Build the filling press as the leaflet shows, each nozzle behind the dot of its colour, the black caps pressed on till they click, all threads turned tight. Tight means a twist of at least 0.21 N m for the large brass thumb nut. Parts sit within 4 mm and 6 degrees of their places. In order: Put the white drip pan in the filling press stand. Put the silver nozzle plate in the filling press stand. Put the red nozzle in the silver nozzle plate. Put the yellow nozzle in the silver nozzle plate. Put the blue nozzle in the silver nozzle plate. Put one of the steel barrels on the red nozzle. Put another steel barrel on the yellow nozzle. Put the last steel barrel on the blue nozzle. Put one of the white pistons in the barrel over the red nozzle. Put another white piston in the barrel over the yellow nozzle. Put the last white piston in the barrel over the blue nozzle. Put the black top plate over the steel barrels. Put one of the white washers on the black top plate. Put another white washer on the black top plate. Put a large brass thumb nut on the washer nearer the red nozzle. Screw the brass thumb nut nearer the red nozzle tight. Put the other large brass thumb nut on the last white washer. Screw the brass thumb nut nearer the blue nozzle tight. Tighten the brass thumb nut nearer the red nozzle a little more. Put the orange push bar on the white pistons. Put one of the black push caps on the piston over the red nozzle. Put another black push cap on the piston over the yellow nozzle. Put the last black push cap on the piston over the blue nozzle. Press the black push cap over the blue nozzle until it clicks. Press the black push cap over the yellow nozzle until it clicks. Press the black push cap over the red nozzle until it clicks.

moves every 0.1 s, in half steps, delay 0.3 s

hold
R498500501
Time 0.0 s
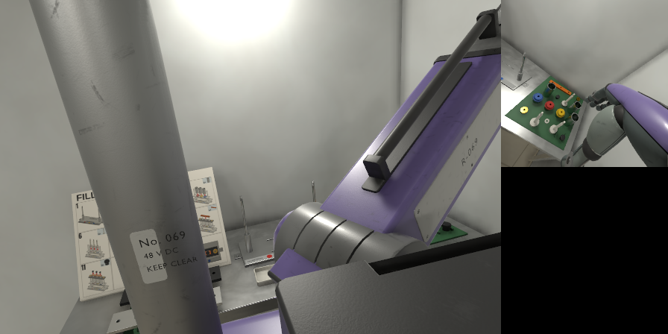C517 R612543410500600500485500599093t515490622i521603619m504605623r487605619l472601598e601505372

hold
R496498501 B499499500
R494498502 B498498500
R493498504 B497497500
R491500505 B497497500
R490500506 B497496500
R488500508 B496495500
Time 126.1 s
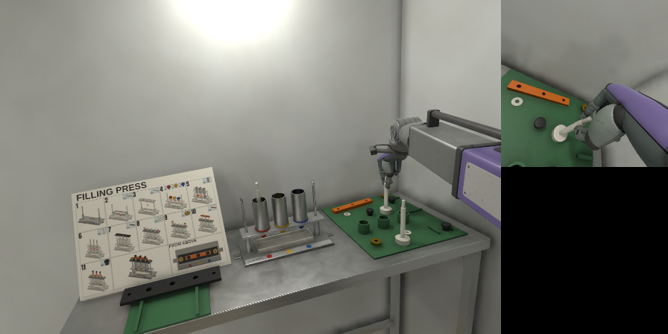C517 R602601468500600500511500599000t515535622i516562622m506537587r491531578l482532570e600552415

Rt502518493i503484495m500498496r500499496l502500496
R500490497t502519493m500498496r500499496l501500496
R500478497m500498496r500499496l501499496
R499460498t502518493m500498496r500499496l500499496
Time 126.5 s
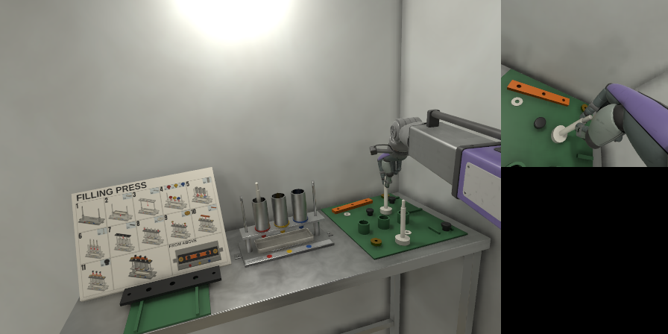C517 R602601468500600500511500599000t515539621i516561622m507535585r492530575l483531566e600552415

R497444497m500498496r500499496l500499496
R490426495
R481408493m500499496r500499496l500501498
R465398488
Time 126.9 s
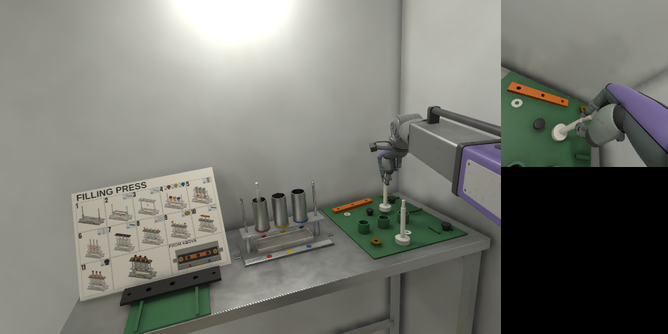C517 R602597468500600500511500599000t516540622i517561622m506535583r492529571l484530561e600549415

R450398482m501499496r500500496l500501499
R436404479i502483495m501499496
R424414476
R414424474m500499496r500501498
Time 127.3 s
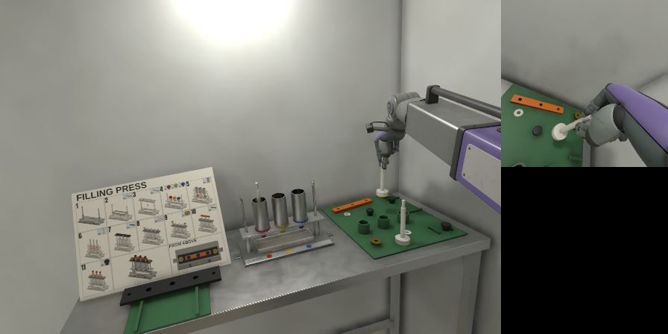C517 R599581467500600500511500599000t516541622i517562622m506534580r492528567l483531558e597535414

R407432472498500501500
R401442469m500499496r500501498
R397450467m500499496r500500498
R395456467
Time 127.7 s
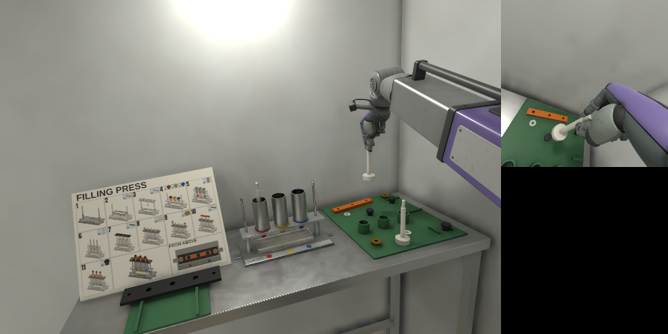C517 R585564463500600500511499599000t516541622i517562622m507534577r492528565l483531557e585521410

R393462466m500499496
R392466467
R390470465
R390474465
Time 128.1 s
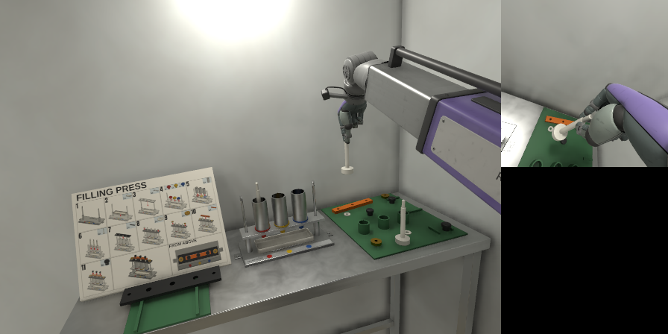C517 R565555457500600500511500599000t515541622i517562622m507533573r492529564l483531557e568512405

R390476465
R392480467
R392484467
R393496466
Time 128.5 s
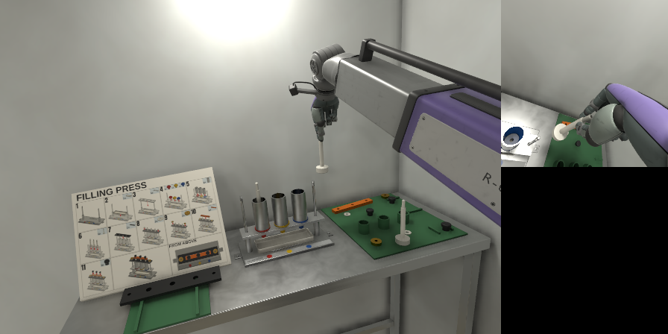C517 R541548450500600500511500599000t515541622i517562622m507532571r492529564l483531557e546507399

R401512469
R421530473
R447544482
R472546490
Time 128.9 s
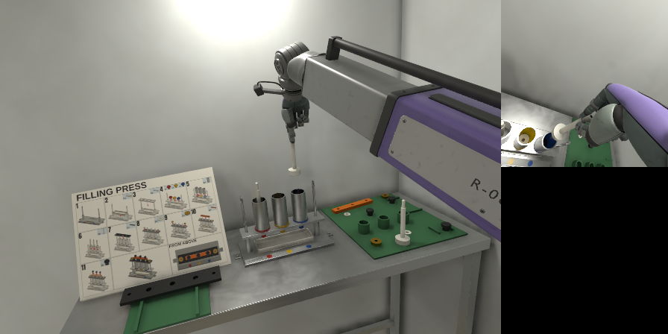C517 R519547444500600500511500599000t515541622i517562622m507532571r492529564l483531557e528506394

R490538495
R500522497
R503508497t503516493m500500499
hold
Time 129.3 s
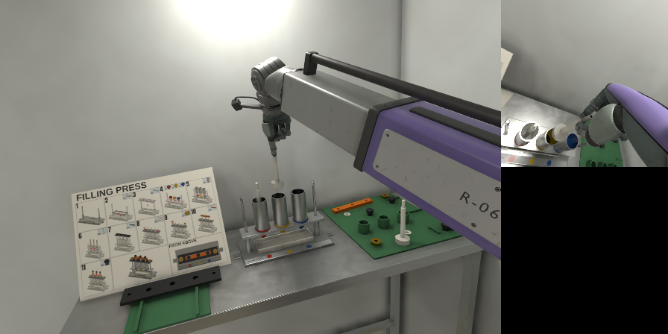C517 R510554441500600500511500599000t515541622i517562622m507532571r492529564l483531557e522512392

hold
hold
hold
hold
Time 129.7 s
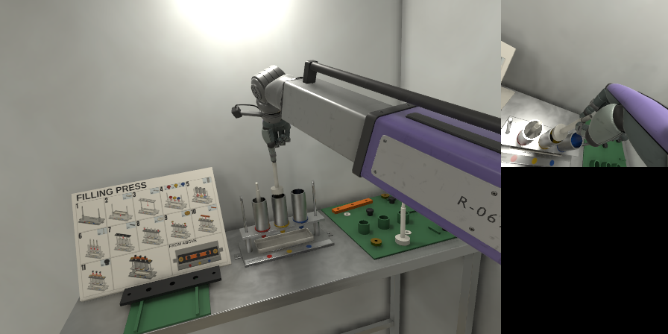C517 R509557441500600500511500599000t516541622i517562622m507532571r492529564l483531557e522515392

R504498499
hold
hold
R504496499
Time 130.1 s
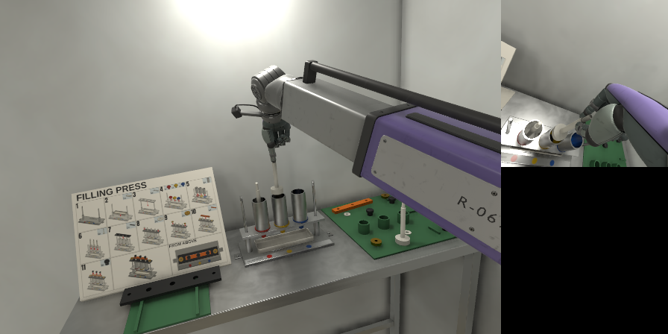C517 R509557441500600500511500599000t516541622i517562622m507533570r492529564l483531557e522515392

hold
hold
R505502496
R505504493
R505504493
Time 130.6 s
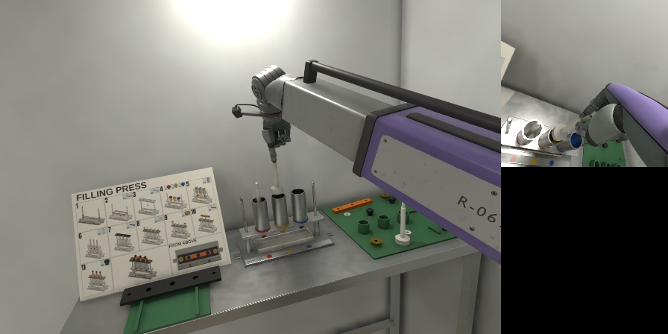C517 R509557441500600500511500599000t516541622i517562622m507533570r492529564l483531557e522514392

hold
hold
Rt504517492
hold
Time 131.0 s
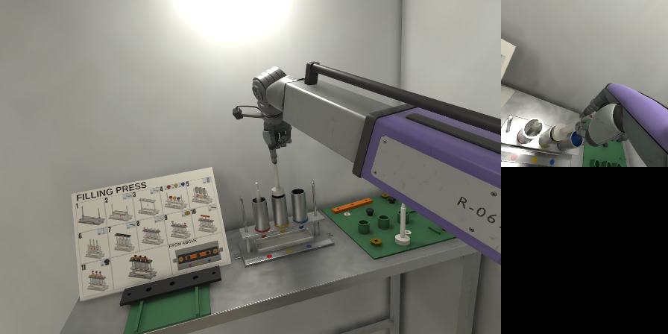C517 R510558440500600500511500599000t516541622i517562622m507533570r492529564l483531557e522515391

R503500497
R503506497
R503510497
R503512497
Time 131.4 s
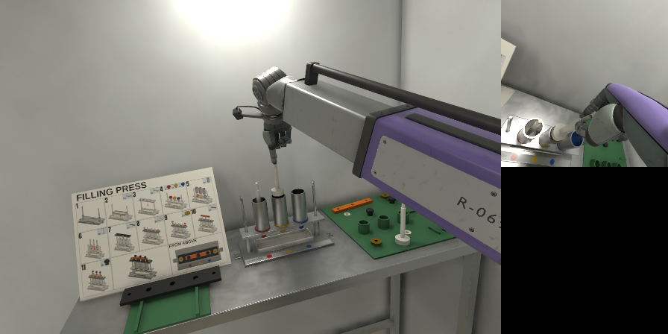C517 R510558440500600500511500599000t517541622i517562622m507533570r492529564l483531557e522515391

R504508499t501516493
hold
R503498500
hold
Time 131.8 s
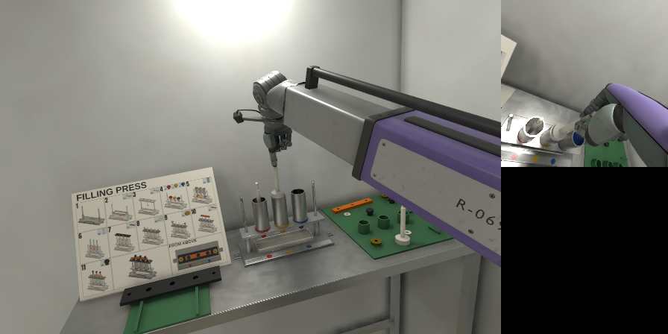C517 R510561440500600500511500599000t517541622i517562622m507532570r492529564l483531557e522518391

hold
R503512497
R503530497
R503546497
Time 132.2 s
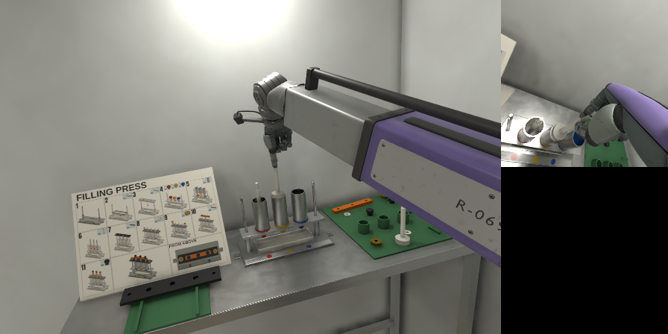C517 R510561440500600500511500599000t517541622i517562622m507532570r492529564l483531557e522518391

R502556499
R502558499
R503556497
R504542499
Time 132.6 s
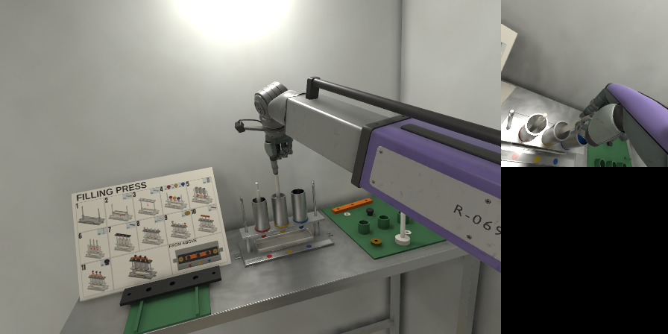C517 R510569440500600500511500599000t517541622i517562622m507532570r492529564l483531557e522525391

R504530499
hold
R502504499
hold
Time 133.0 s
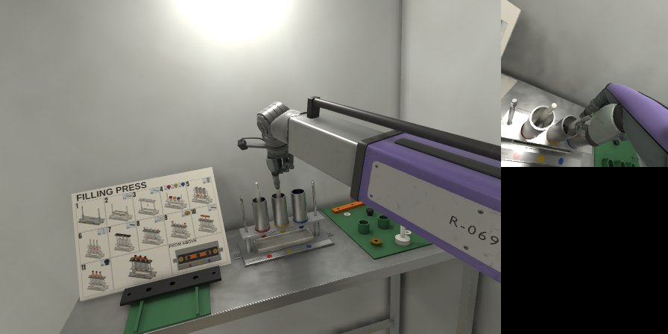C517 R510578440500600500511500599000t517541622i517562622m507532570r492529564l483531557e523533390

hold
hold
R503498497t501508497i501491498r500500499
R503500497t501500500i501500500r500500501
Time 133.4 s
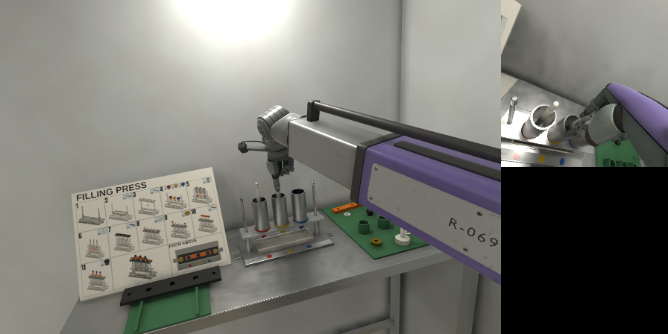C517 R510579440500600500511500599000t517541622i517562622m507532570r492529564l483531557e522533390

Rt500499500i500501500r499500500
Rr500500499
Rt499499500i499500500r500500499
Rt500499500i500501500
R504496499t500495499i500505500m500500501r500500501
R504492499t499488500i499508500m500500503r500500503l500500502
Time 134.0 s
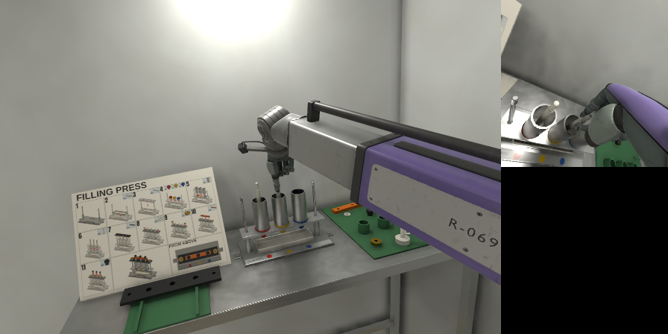C517 R510579440500600500511500599000t517539622i516564623m507532570r492529565l483531557e522534390

R503476500t499488500i499507500m500502511r499502509l500500509
R504460499i499504500m500501508l500500506
R519442494500498500500t499496500i499500500m500501508r499501506l499501509
R539438490500494500500m500501506r500501504l499501505
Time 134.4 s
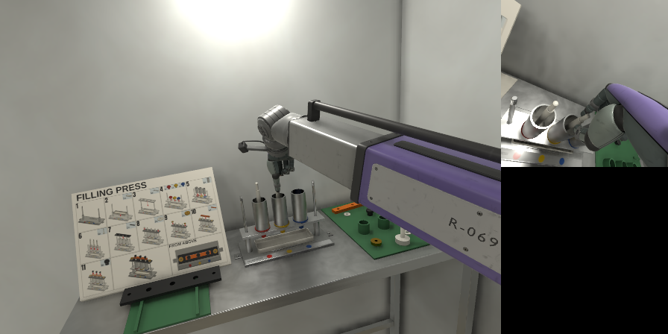C517 R510579440500600500511500599004t516532622i516570623m507532572r492529567l483531558e523533390

R572464485500490500500i500498500r500501503l500501506
R598496481501486502500i500497500r500501503
R612522477500484500500m499501503
R614528475500482500500m499502503l500501502
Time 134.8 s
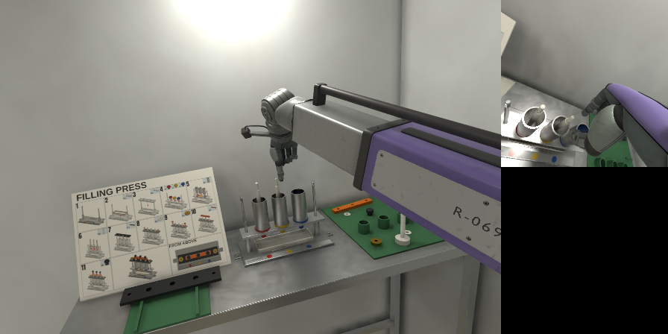C517 R514569439500600500508500600011t515526622i515572623m507534582r492530575l482532567e525526390

R614528475500484500500
R617528475500484500500
R617528475500484500500
R617528475500482500500
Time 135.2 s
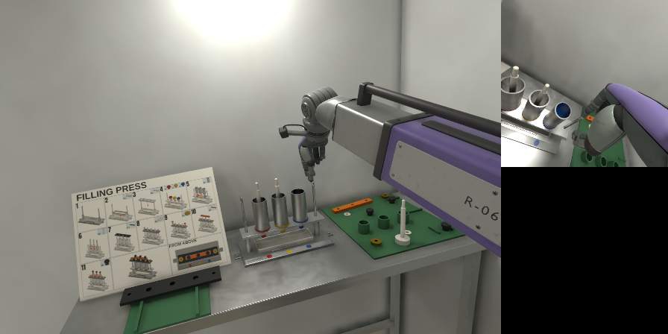C517 R535573435500600500497500600011t515526622i515569623m506535586r491531578l482532570e545528385

R615528477500484500500
R614528475500484500500
R614530475499484498500
R614528475500484497500
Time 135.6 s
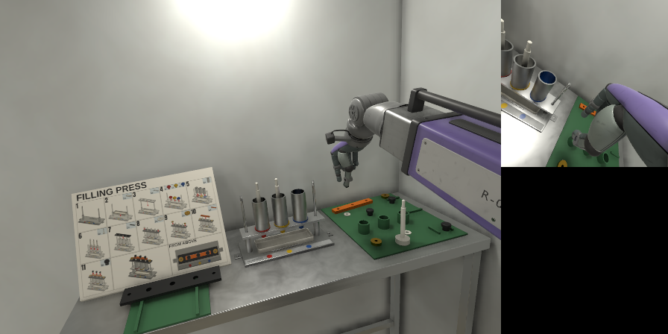C517 R557578431499600500486500599011t515526622i515569623m506536587r491531578l482532570e566533380

R609526479502484499500
R601524479500484500500
R579520484500488500500
R556514488499492498500
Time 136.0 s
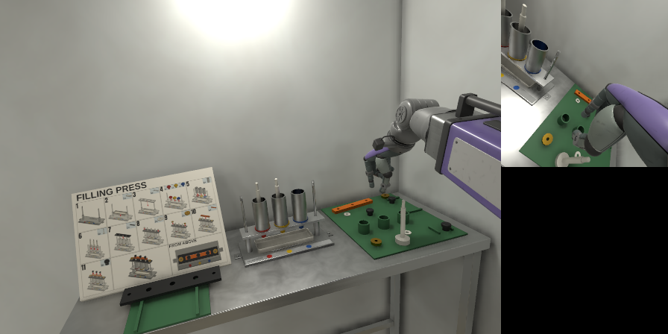C517 R579584426500600500475500597011t515526622i515569623m506536587r491531578l482532570e586538376

R529506493
hold
hold
hold
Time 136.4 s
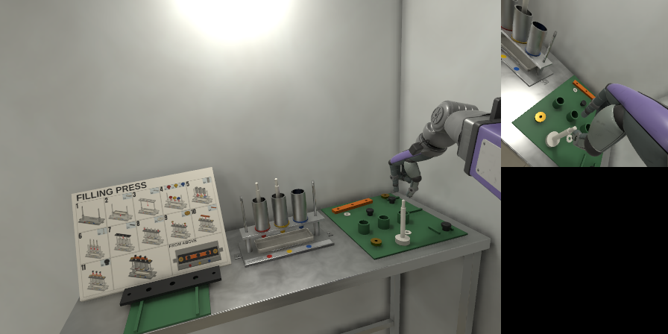C517 R593588423500600500468500595011t515526622i515569623m506536587r491531578l482532570e602542374

hold
hold
R497500500
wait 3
R502514499
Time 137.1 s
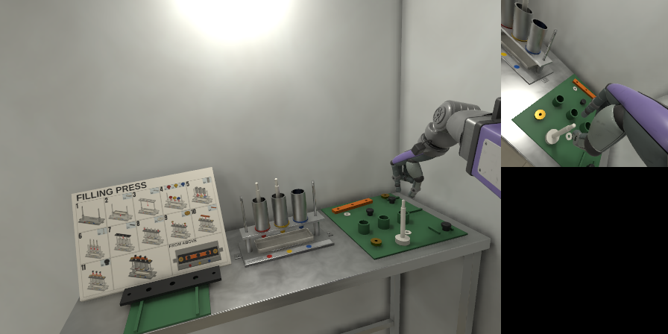C517 R593588423500600500468500595011t515526622i515569623m506536587r491531578l482532570e601542374

R502528499
R502540499
R500544497
R500542497
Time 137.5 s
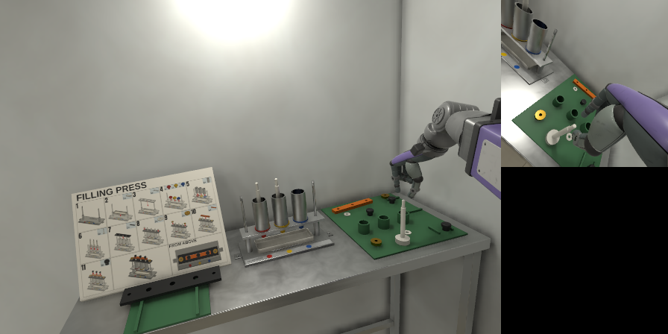C517 R593590423500600500468500595011t515526622i515569623m506536587r491531578l482532570e601544374

R500536500
R500526500
R502514499
R502506499
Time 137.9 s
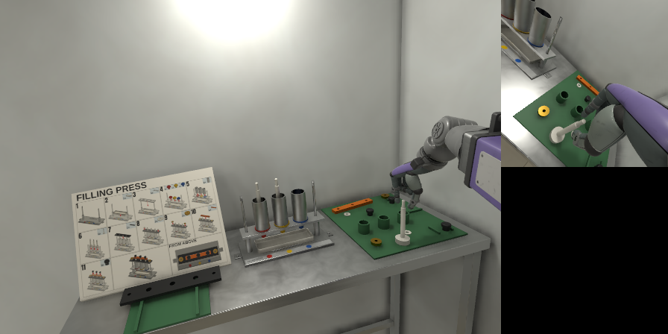C517 R593597423500600500468500595011t515526622i515569623m506536587r491531578l482532570e601549373

hold
hold
hold
Rt500503500i501495499
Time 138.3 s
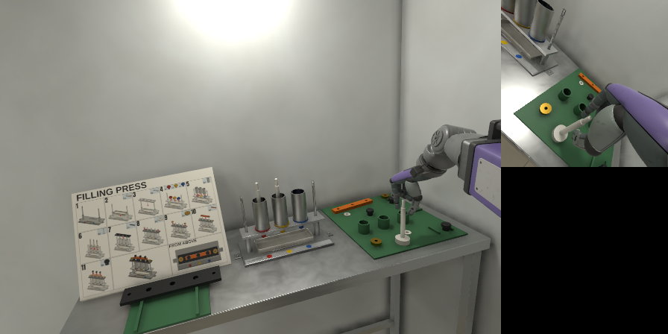C517 R593601423500600500468500595011t515526622i515569623m506536587r491531578l482532570e601552373

Rt500504500i501493499
Rt500504500i501495499
Rt500504500i499500500
Rt499504500
hold
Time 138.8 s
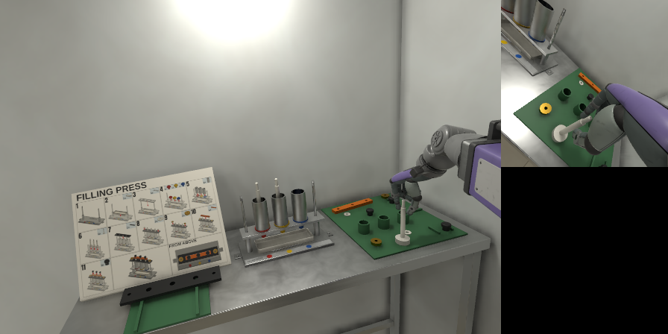C517 R593601423500600500468500595005t515530622i516563622m506536587r491531578l482532570e601552373

Rt500504500
Rt500504500i500499500
Rt500504500
Rt500503500
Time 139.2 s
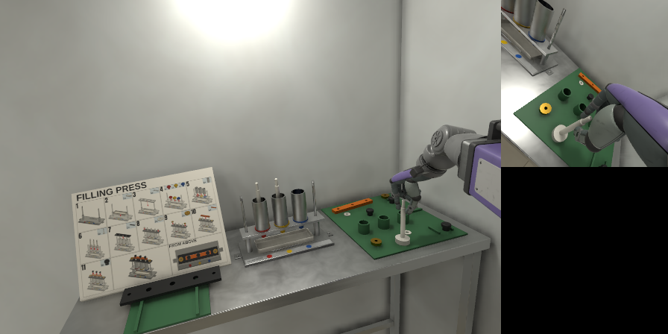C517 R593601423500600500468500595002t515534622i515565622m506536587r491531578l482532570e601552373

Rt500503500i500497499
Rt500503500i501496499
Rt500503500i500498500
Rt501502499i500502501
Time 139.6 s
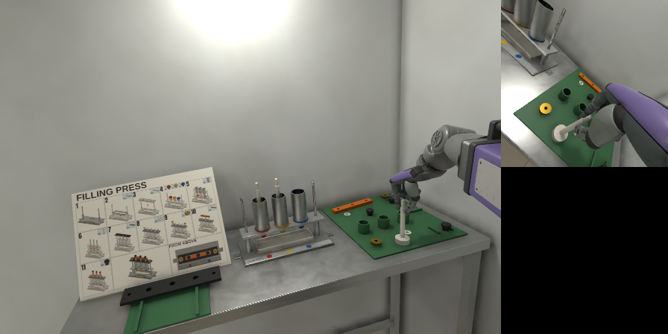C517 R593601423500600500468500595000t515537622i515564622m506536587r491531578l482532570e601552373

Rt501509496i501495499m501499497r500499497l501499498
Rt502515493i502487497m501498496r500499496l501499496
R502492499t501515493i502484496m500498496l502499496
R502478499m500498496r500499496l502499496
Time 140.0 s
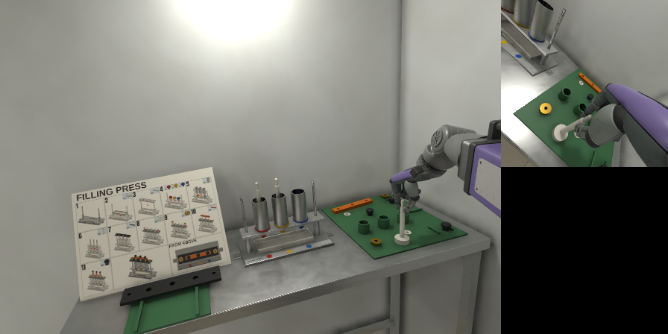C517 R593601423500600500468500595000t515539622i516564622m506536587r491531578l482532570e601552373

R497460500t501515494i503483495m500498496r500499496l502500496
R493442501t501516494i503483495m500498496r500499496l501499496
R480424504m500498496r500499496l501499496
R464410510t501517493m500499496r500499496l500499496
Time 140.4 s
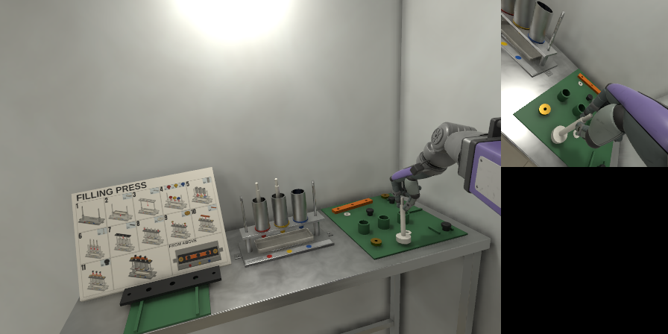C517 R593598423500600500468500595000t516541621i516562622m506535583r492530574l483531564e601549373

R445406516m501499496r500499496
R431408521m501499496r500499496
R418416524m500499496r500499496l500501498
R409424526
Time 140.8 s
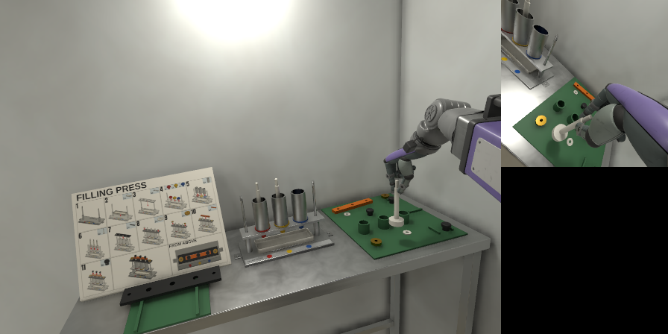C517 R588584425500600500468500595000t515540621i517561622m506534581r492529570l484530560e598540375

R403432529t502518493m500499496r500500497
R400438529m500499496r500500497
R399440530
R396442530t502517493m500499496r500501498
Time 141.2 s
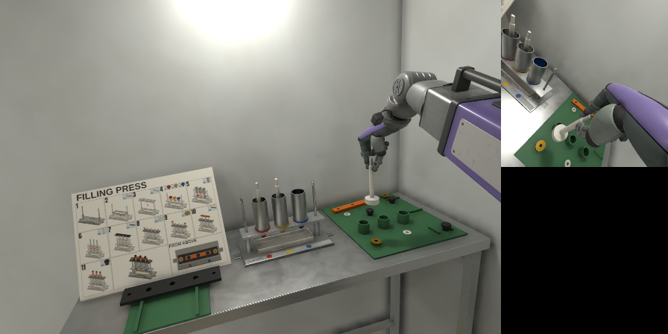C517 R572568430500600500468501595000t515540621i516561622m506534577r492528566l483531557e586527380

R396446530m501499496
R396448530
R396456530
R399470530
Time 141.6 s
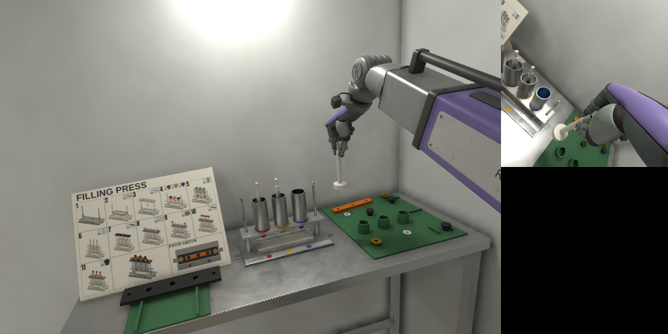C517 R552557436501600499468501595000t515541622i516562622m506533573r492528565l483531557e570516387

R412496527
R436524518
R464538510
R486536502
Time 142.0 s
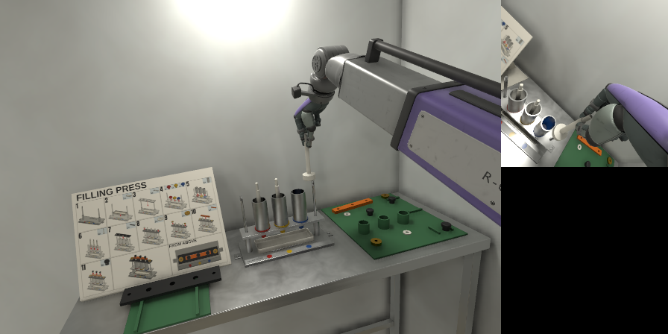C517 R530550442501600500468501595000t515541622i516562622m507532571r492529565l483531557e549509395

R499524498
hold
R504500499501500502500
hold
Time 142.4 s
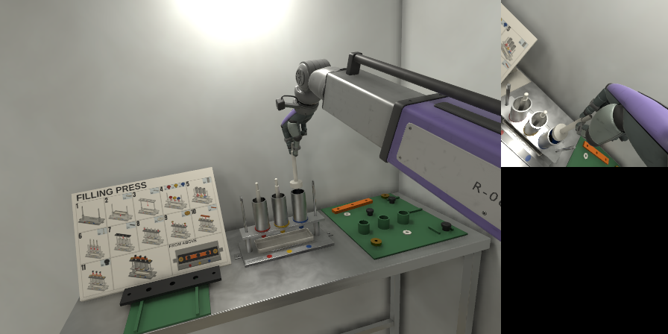C517 R524557444500600500468501595000t515541622i516562622m507532571r492529565l483531557e544514396

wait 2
Rt503516492m500500498r500500498
hold
R503496497
hold
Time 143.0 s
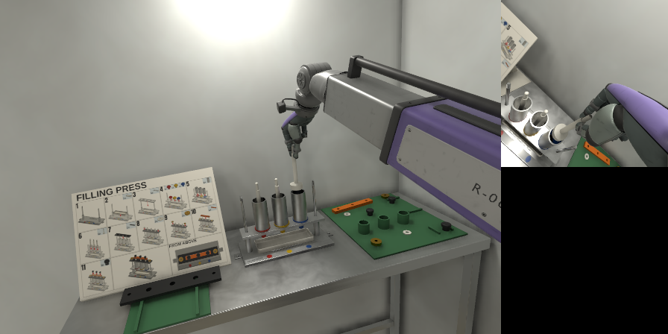C517 R524557444500600500468500595000t515541622i516562622m507532571r492529565l483531557e545515396

hold
R503498497
hold
R504500499
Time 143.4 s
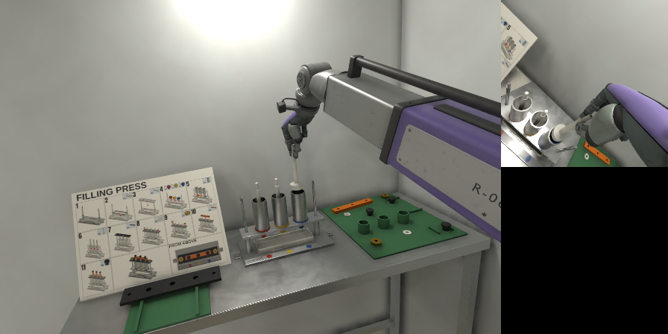C517 R525557444500600500468500595000t516541621i516562622m507532570r492529564l483531557e545515396

R506504498
R506510498
R505514496
R503516497
R502526499
R502536499
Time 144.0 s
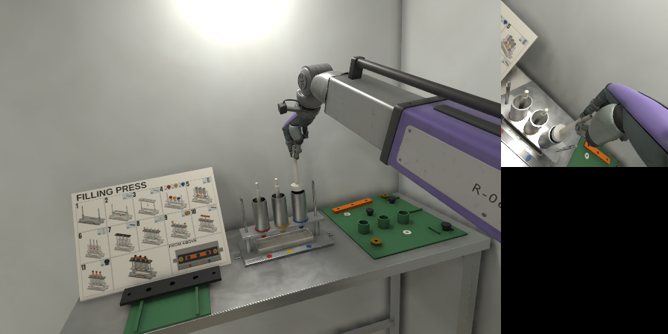C517 R525559444500600500468500595000t516541621i516562622m507532570r492529564l483531557e545517396

R502548499
R503556497
R503560497
R503556497
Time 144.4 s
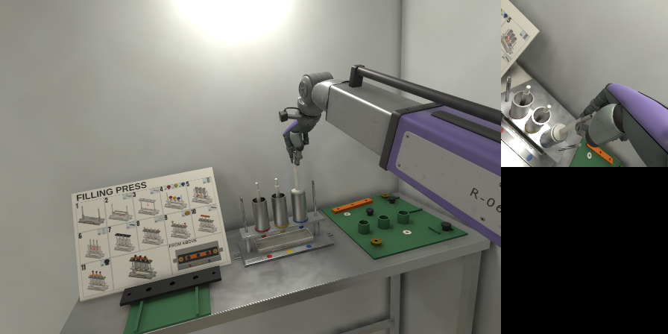C517 R525565444500600500468500595000t516541621i516562622m507532570r492529564l483531557e545523395

R502544499
R502530499
R502514499
hold
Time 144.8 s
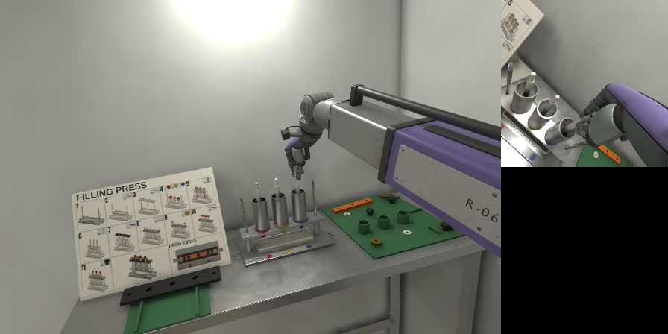C517 R525575444500600500468500595000t516541621i516562622m507532570r492529564l483531557e546530395

hold
hold
Rt502508497i501491498r500500499
R503500497t500501500i500501500r500500501
